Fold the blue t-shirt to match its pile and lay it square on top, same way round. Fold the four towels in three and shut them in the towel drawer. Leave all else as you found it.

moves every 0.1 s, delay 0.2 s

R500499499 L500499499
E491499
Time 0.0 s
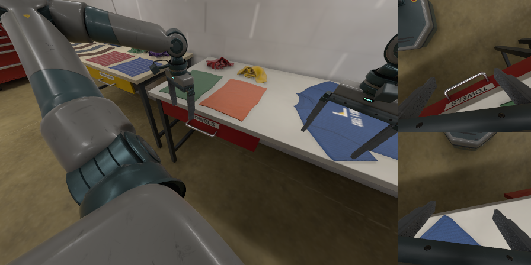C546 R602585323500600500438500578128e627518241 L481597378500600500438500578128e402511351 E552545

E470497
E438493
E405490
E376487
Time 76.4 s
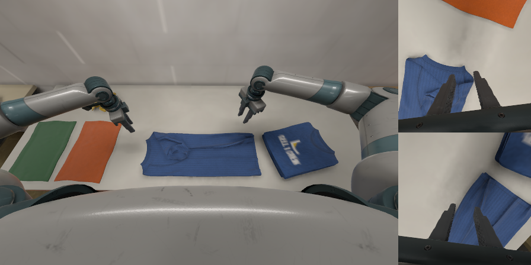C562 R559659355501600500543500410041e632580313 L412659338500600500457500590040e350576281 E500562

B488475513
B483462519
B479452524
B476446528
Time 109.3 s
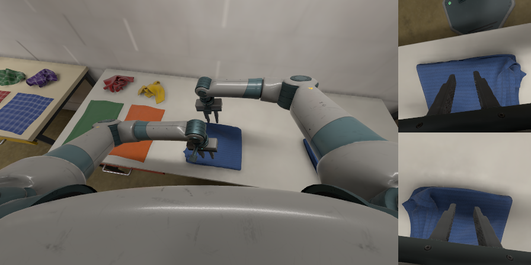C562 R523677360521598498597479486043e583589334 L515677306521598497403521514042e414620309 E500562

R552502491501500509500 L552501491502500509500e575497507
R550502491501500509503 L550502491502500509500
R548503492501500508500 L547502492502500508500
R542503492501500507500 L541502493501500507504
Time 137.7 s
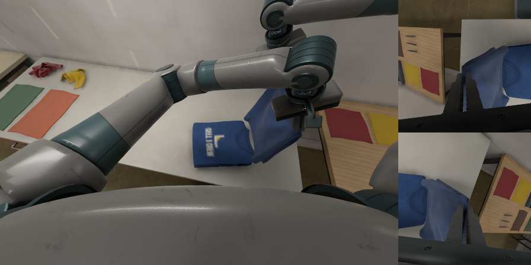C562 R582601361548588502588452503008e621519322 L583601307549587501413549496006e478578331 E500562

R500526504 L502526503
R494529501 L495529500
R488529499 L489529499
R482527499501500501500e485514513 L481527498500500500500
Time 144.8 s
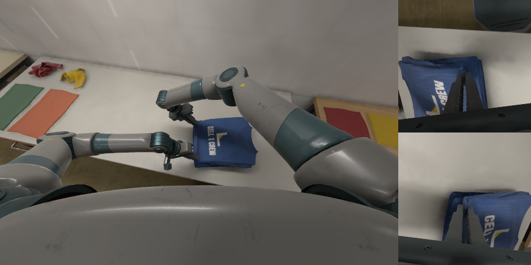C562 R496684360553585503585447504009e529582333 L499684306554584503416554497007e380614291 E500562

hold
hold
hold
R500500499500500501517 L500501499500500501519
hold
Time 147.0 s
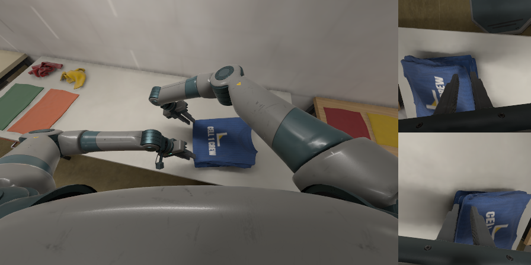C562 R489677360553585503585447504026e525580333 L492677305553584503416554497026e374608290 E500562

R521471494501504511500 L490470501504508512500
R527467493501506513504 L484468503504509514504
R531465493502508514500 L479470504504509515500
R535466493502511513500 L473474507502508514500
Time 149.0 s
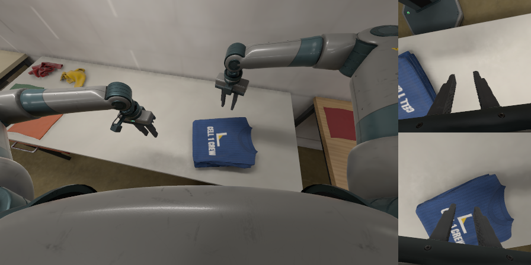C562 R537643362508600501589493456039e609554334 L443652325508600500402508520039e358572296 E500562

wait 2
B500501500
B500504499
B501509499
B501513499
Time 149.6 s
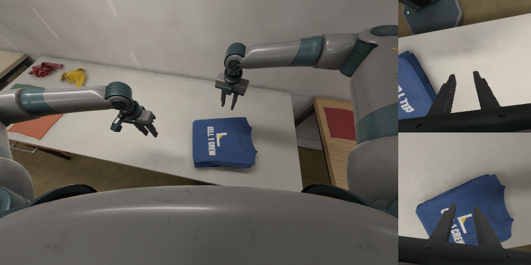C562 R537643362508600501589493456039e609554334 L442652325508600500402508520039e358572297 E500562

B501516499
B501519498
B502522498
B502526497
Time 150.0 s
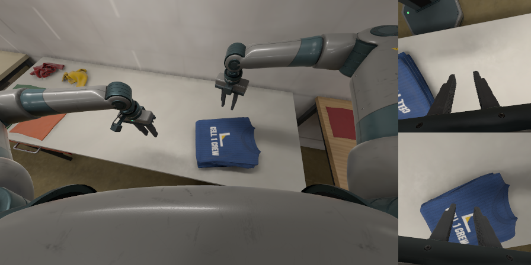C562 R537643362508600501589493456039e610554334 L442652325508600500402508520039e359572296 E500562

B502529497
B503532496
B503536496
B503539496
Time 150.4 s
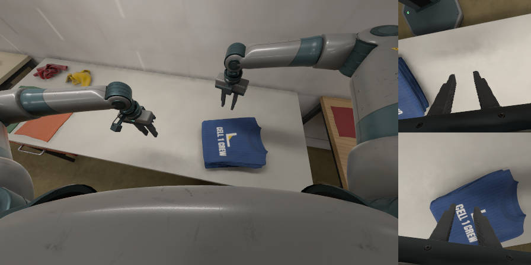C562 R537643362508600501589493456039e610554334 L442652325508600500402508520039e359572296 E500562

B503542496
B503545496
B504548495
B504550495
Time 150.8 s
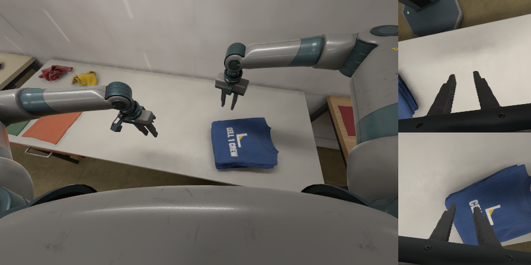C562 R537643362508600501589493456039e611554334 L442652325508600500402508520039e360572296 E500562

B504552495
B504555494
B505558494
B505560494
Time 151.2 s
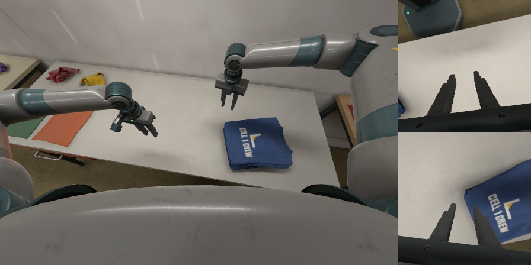C562 R537643362508600501589493456039e611554334 L442652325508600500402508520039e361572296 E500562

B505562494
B505564493
B505566493
B505567493
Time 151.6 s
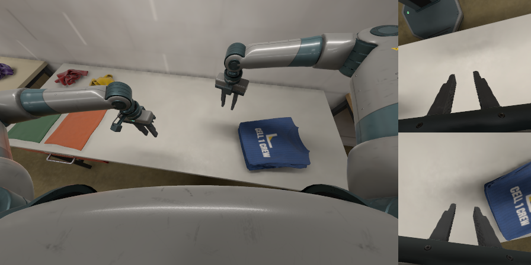C562 R537643362508600501589493456039e612554334 L442652325508600500402508520039e361572296 E500562

B506569493
B506571493
B506572493
B506572493
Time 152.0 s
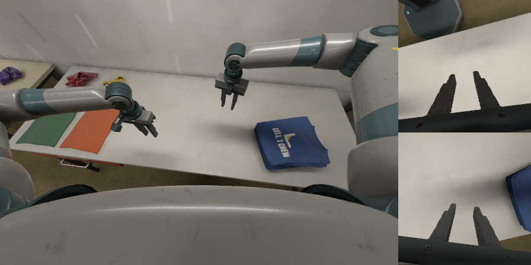C562 R537643362508600501589493456039e612554334 L442652325508600500402508520039e362572296 E500562

B506573493
B506574492
B506575492
B506575492
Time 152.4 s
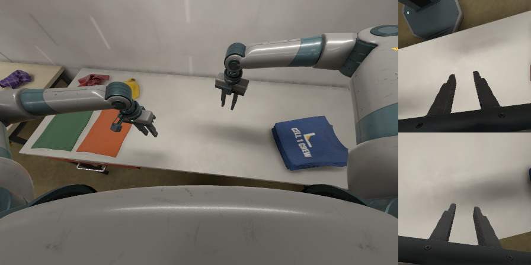C562 R537643362508600501589493456039e613554334 L443652325508600500402508520039e362572296 E500562

B506575492
B506575492
B506575493
B506575493
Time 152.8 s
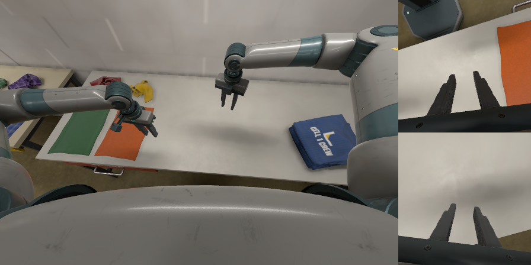C562 R537643362508600501589493456039e613554334 L443652325508600500402508520039e362572296 E500562

B506575492
B506574492
B506573493
B506572493
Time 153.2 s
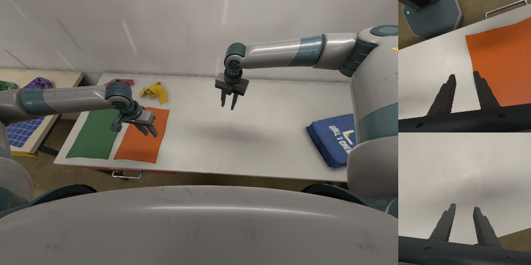C562 R537643362508600501589493456039e613554334 L443652325508600500402508520039e362572296 E500562

B505570493
B505569493
B505568493
B506567493
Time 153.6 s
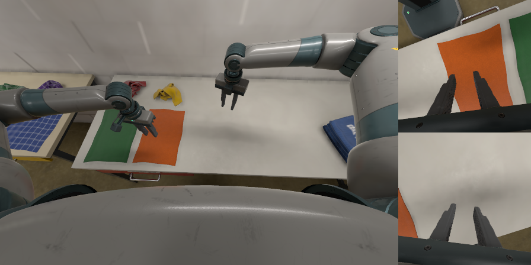C562 R537643362508600501589493456039e613554334 L443653325508600500402508520039e362572296 E500562

B505565493
B505563493
B505560494
B505558494
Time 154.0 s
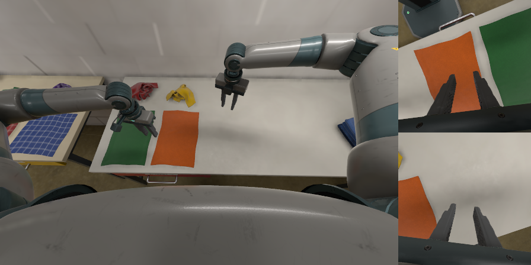C562 R537643362508600501589493456039e612554334 L443653325508600500402508520039e362572296 E500562

B504556494
B504554495
B504551495
B504548495
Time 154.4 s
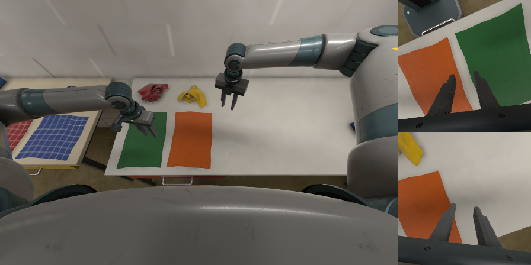C562 R537643362508600501589493456039e612554334 L443652325508600500402508520039e361572296 E500562

B504546495
B503543496
B503540496
B503536496
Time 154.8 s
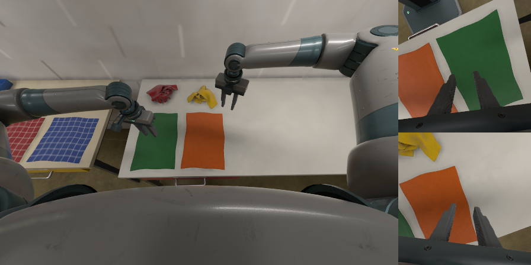C562 R537643362508600501589493456039e611554334 L443652325508600500402508520039e361572296 E500562

B503533496
B502530497
B502527498
B502524498
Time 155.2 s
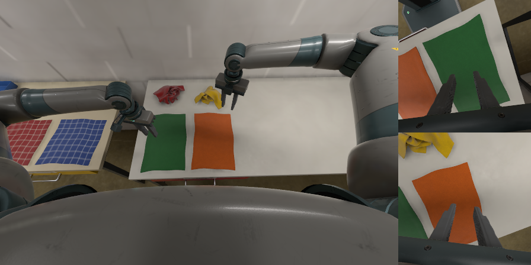C562 R537643362508600501589493456039e611554334 L443652325508600500402508520039e360572296 E500562

B502521498
B501517498
B501513498
B501509499
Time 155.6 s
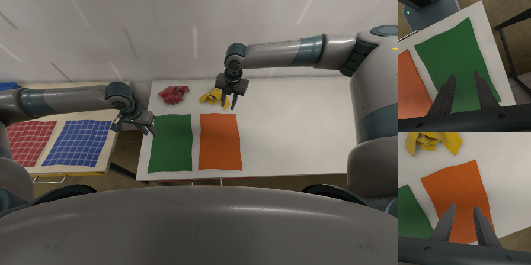C562 R537643362508600501589493456039e610554334 L443652325508600500402508520039e360572296 E500562

B500506500
hold
hold
hold
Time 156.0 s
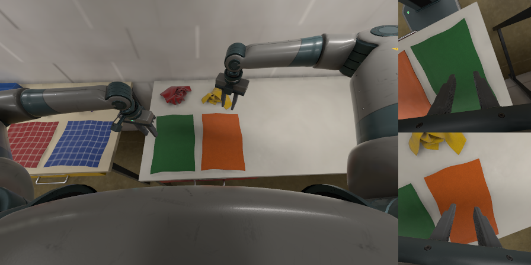C562 R537643362508600501589493456039e610554334 L443652325508600500402508520039e359572297 E500562

hold
hold
hold
hold
R501501499 L501501499
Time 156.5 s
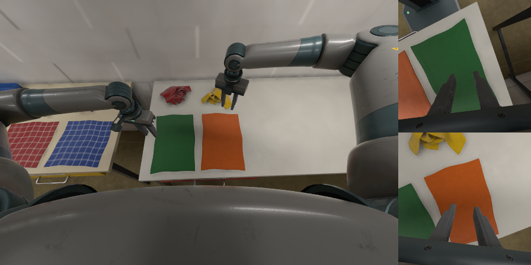C562 R537643362508600501589493456039e609554334 L443652325508600500402508520039e358572297 E500562

R501506499e499508501 L501506499e501508501
R501515499e499517501 L501515499e501516501
R501525499e498525501 L501524499e501524501
R500530499e498530501 L500530499e501528501
R500531499e498531501 L500531499e501530501
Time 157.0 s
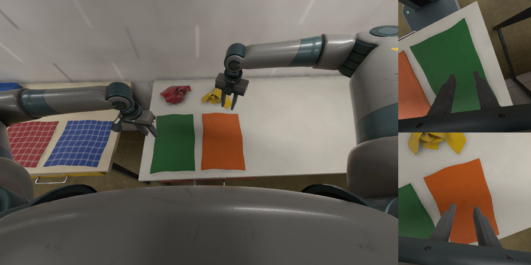C562 R537643362508600501589493456039e609554334 L443653325508600500402508520039e358572297 E500562

R500529498e499531500 L500529499e501530501
R501528498e499530500 L501528499e501529501
R501525498e499527500 L501524498e501527501
R501519499e499523500 L501518498e500523501
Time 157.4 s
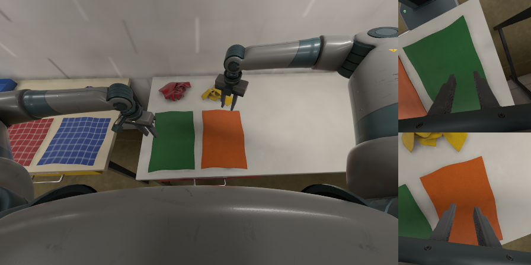C562 R537645362508600501589493456039e609555334 L443654325508600500402508520039e359573296 E500562

hold
hold
hold
hold
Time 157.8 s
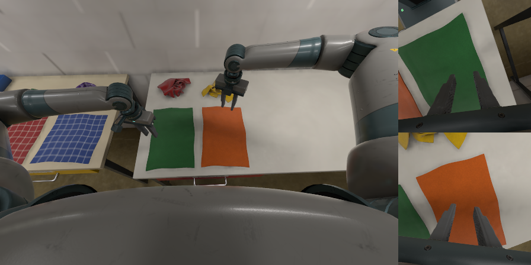C562 R537644362508600501589493456039e609554334 L443653325508600500402508520039e358573296 E500562

hold
hold
R499500497500501500500 L500500499500501500500
R497500494500502500500 L500500497500503500500
R493500489500504500500 L500500495500505500500
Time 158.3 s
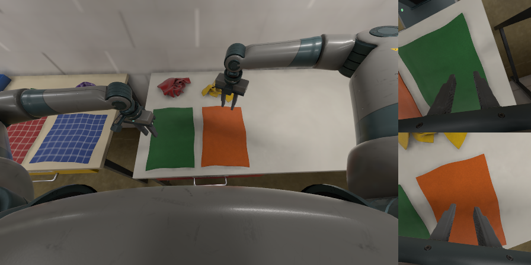C562 R537643362508600501589493456039e609554334 L443653325508600500402508520039e358572297 E500562

R489501484500506501500 L500501492499508500500
R484503477500509501500 L499502489499512500500
R480505472499512501500 L499502487499515500500
R476506467499514501500 L499503485499518500500
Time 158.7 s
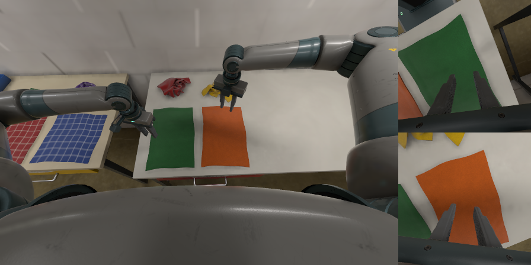C562 R535644359508600500588493452039e608555334 L442653324508600499403508525039e358572296 E500562

R474508464499515501500 L498504483498519500500
R473509463499516501500 L498506482498520500500
R473510463499516501500 L498507482498521501500
R474511463499516501500e481515506 L498507482498521501500
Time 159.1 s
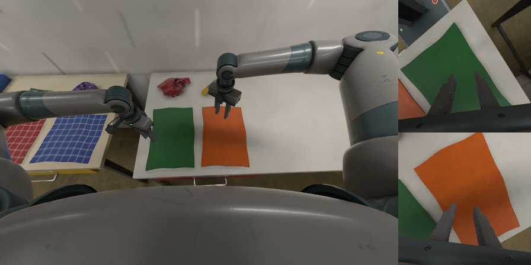C562 R527646349507600499579494439039e604558336 L442654320508600496410509543039e357573295 E500562

R475512463499516502500e481516505 L498507483498521500500
R476514464499516502500 L498508482498521500500
R475514464499516502497 L498509482498521500497e500501501
R476514465499516501500 L498510482498521500500e503501503
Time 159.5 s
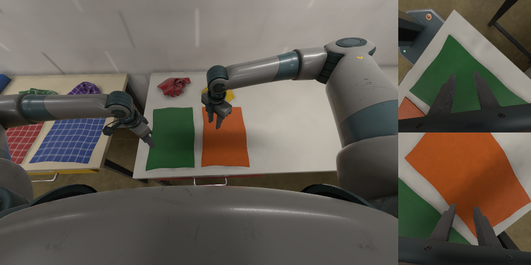C562 R519649337505600497567494426039e598563338 L441657314506600492423510563039e358573295 E500562

R476515465499516501500 L498510482498521500500
R477515466499516501500 L498510482498520500500
R477516466499516502500 L497511482499520500500
R476517465500516501500 L497511482500520500500
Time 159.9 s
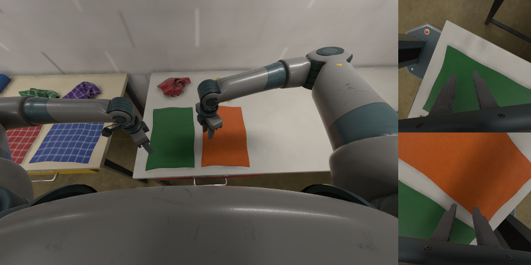C562 R510654325503600495551494414036e591570339 L440660308504599489441511580036e358574295 E500562

R476518465501516501500 L497512481501520500500
R476520464502515501500 L497514480504519500500
R478521466502515501500 L497515480505517500500
R480522469503514500500 L497516482506515500500
